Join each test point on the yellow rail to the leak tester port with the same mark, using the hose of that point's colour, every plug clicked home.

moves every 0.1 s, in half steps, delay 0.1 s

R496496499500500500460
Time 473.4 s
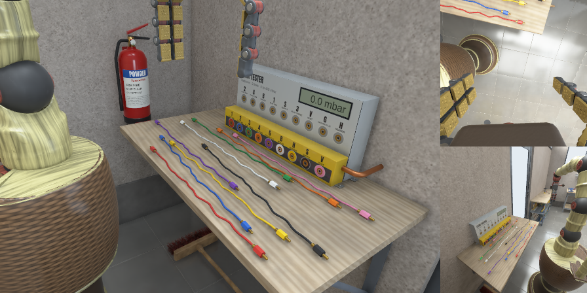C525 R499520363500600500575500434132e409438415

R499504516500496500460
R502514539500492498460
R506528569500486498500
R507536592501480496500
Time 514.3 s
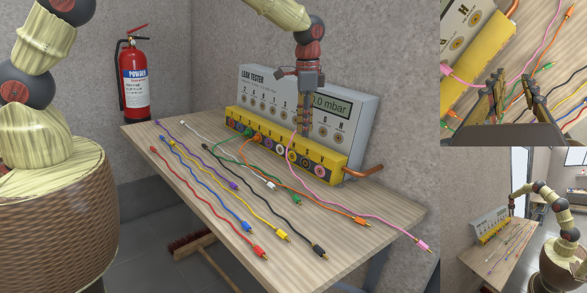C525 R573582464512599498478500402030e469473444

R553518405498528498500
R551528407498528498500
R550538411498528498500
R548546412498528498500
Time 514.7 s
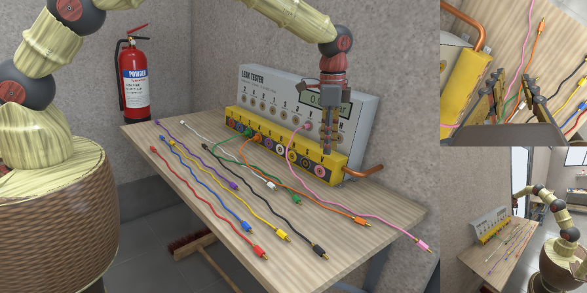C525 R585588444512599495459500409030e478481437

R547550414498528498500
R547552414498526498500
R547552414498526498500
R543546423498524498500
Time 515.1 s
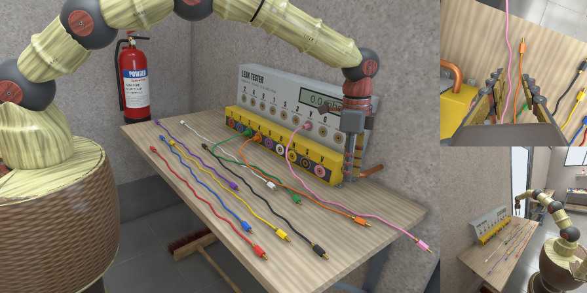C525 R596598427510599492442500418030e487494429

R534536440500520498500
R521520461500514498500
R506506483
hold
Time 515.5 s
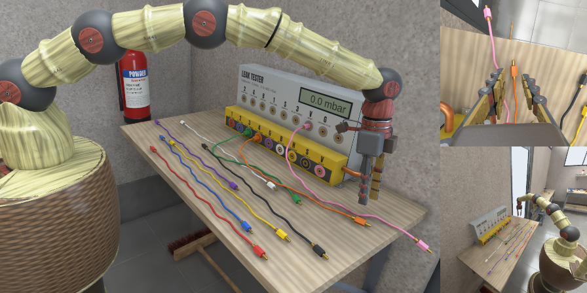C525 R603606415509599491432500427030e494508423

R496494501
hold
R495512503
R490534508498498500500
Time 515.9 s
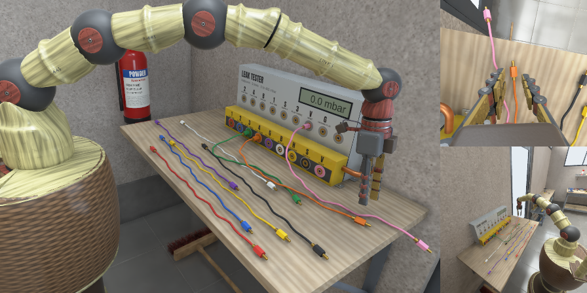C525 R603606415510599491432500427030e494508423

R485560511
R487572512500498498500
R490568508500498498500
R493546503
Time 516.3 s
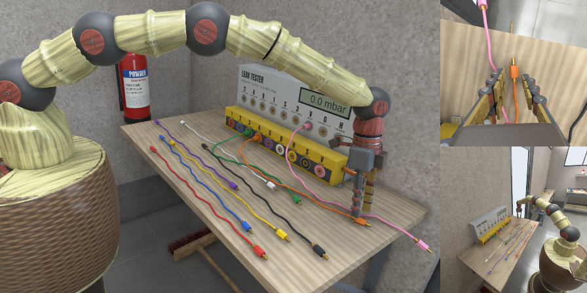C525 R601619417510599491433500426030e495512424

R496520501
R496504499
R496504499500500500470
hold
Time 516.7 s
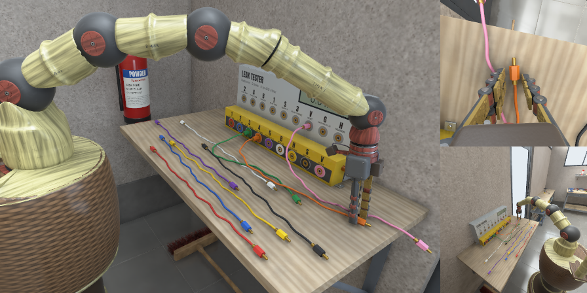C525 R601623418511599491433501426030e496514424

hold
R494504499
hold
hold
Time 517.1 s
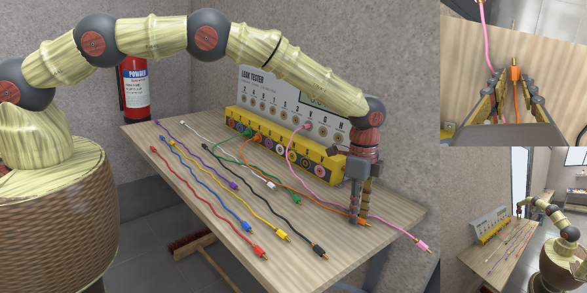C525 R601624418511599491433501426023e496515424

hold
hold
R494498499
hold
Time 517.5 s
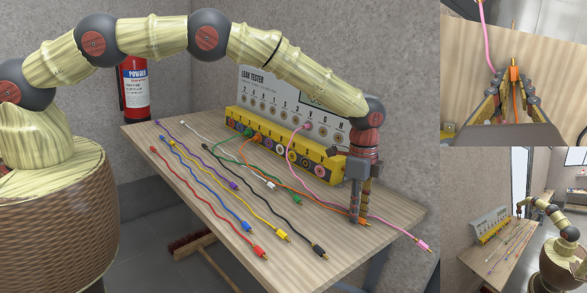C525 R601624418511599491433501426017e496515424

hold
hold
hold
hold
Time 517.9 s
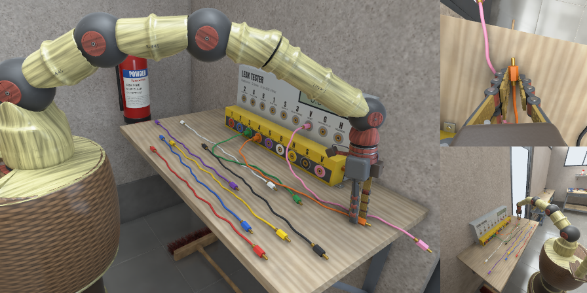C525 R601624418511599491433501426016e496515424

R494470499
R494442501500496502500
R488410518500488500500
R475404538500480500500
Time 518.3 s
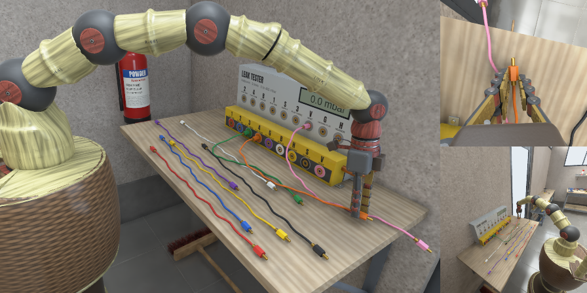C525 R601617418511599491435500424016e495511424

R467406558498476500500
R460416571500476502500
R457422577500476502500
R457424577502476500500
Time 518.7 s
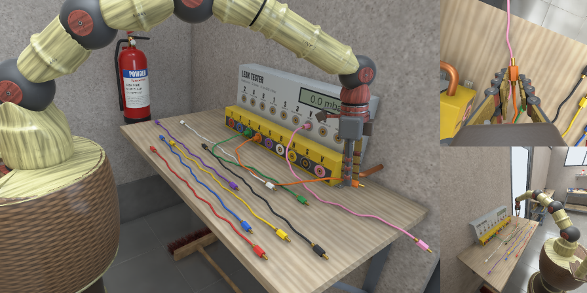C525 R594599430513599492448500414016e488496429

R456424579502476500500
R454428580502476502500
R453438586500476502500
R450450589500476502500
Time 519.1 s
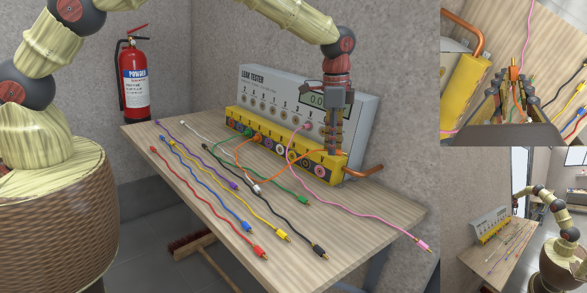C525 R585585447514599495464500407016e478482436

R447464595500476500500
R444474596502476500500
R444486598502476500500
R443494600502476502500
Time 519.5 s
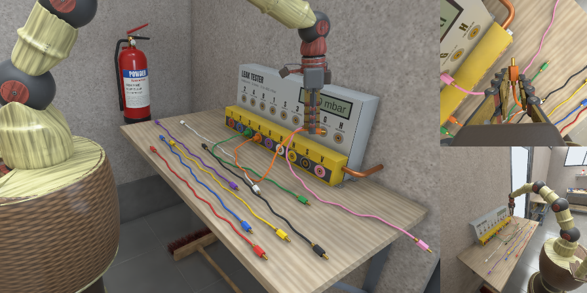C525 R574579466515599497481500402016e470474444

R443500600500476502500
R445500601500476500500
R445498601502476500500
R443496600502476500500
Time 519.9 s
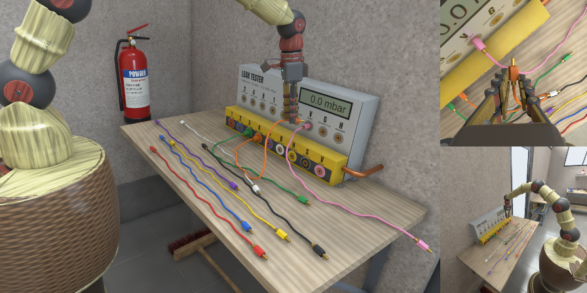C525 R563580487515599499498499400016e463471452

R444496598502476500500
R443498600500476500500
R443498600502478500500
R443500600502478500500
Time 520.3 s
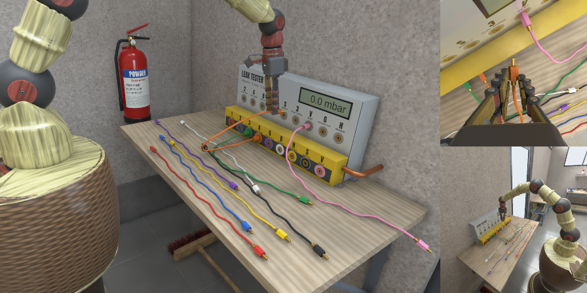C525 R552580508515599501515499401016e458469460

R443498600502476500500
R443498600500476500500
R443498600500476500500
R445500601502476500500
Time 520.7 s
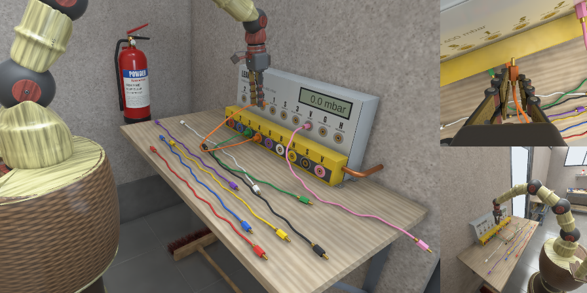C525 R541580529514599504531499405016e453470469

R445500601502476500500
R448502597502476500500
R462516592502474500500
R480534582502474500500
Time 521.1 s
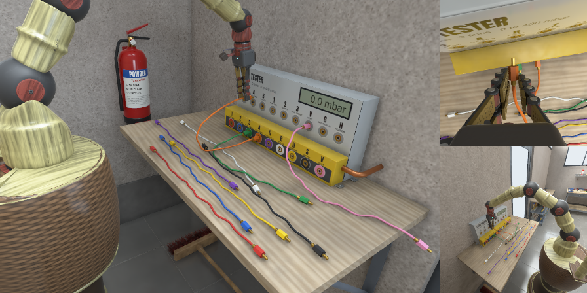C525 R530581550513599506547499412016e450472478

R502550556502480500500
R518548529502488500500
R517528506
R507506495
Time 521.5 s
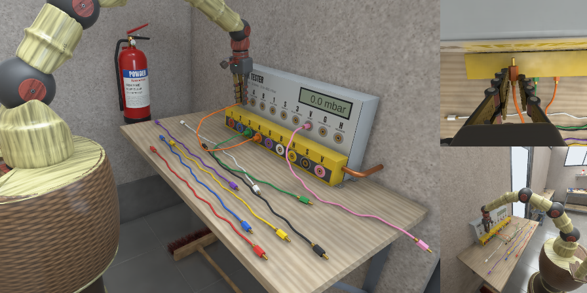C525 R531591561512599508558499418016e453481486

Re512506511
hold
hold
hold
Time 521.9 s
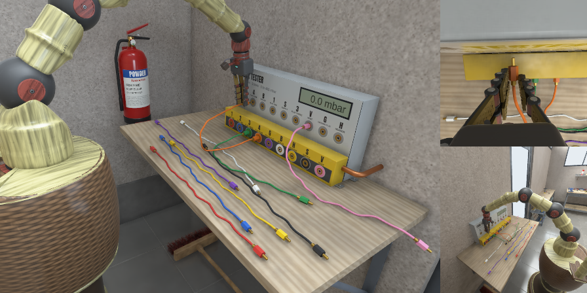C525 R531591560512599508558500418016e454482487

hold
R506496501500498500500
R511494504
R513496507500498502500
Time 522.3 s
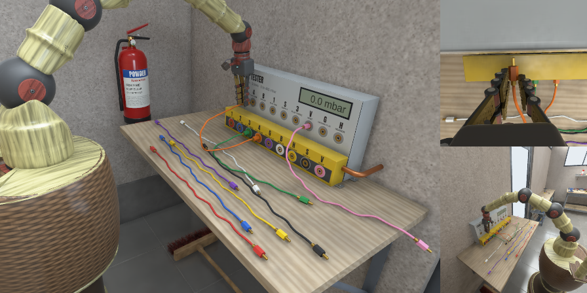C525 R532591561512599508558500419016e454482487

R513496507
R515496507
R514496509
R513496507503500497500
